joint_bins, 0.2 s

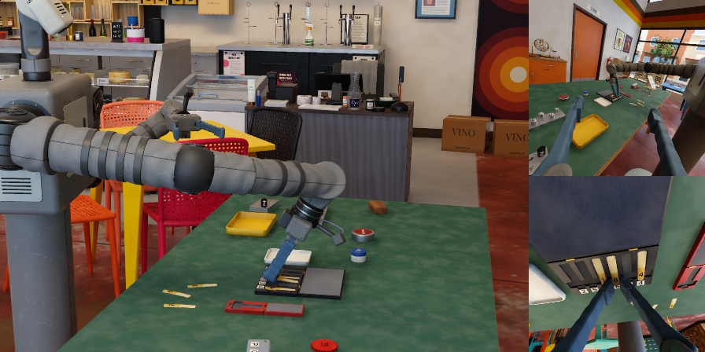R joints 83 8 -100 49 -108 119 6, 554 -61 24, -46 5 -89, -11 -99 0, 11. L joints -18 42 58 101 -88 122 -100, 324 474 245, 46 -89 -7, -88 -46 5, 124. Camera 608 -1700 659, -4 97 -24, 100 4 0

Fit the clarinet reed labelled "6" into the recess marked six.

128 126 126 125 128 130 124 16 128 128 128 128 128 128 128 255
